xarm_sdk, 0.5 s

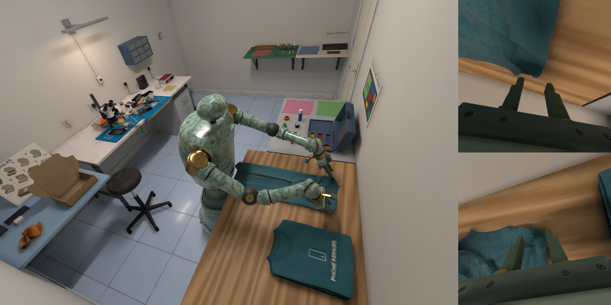R 752 -131 857, 56 16 -81, 5 -99 -16, 38. L 752 122 858, 56 -15 -82, 8 99 -13, 38. Base. Camera 603 -855 1884, -34 66 -67, 93 34 -14
right.set_servo_cartesian([752.1, -131.3, 856.7, -169.1, -34.0, -3.1])
right.set_gripper_position(292)
left.set_servo_cartesian([751.6, 121.6, 858.5, -170.9, 34.3, -179.6])
left.set_gripper_position(291)
base.move(0.0, 0.0, 0.0)

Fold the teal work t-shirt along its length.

right.set_servo_cartesian([754.6, -132.8, 832.6, -169.8, -33.7, -2.9])
left.set_servo_cartesian([754.2, 118.0, 834.7, -170.4, 34.1, -179.3])
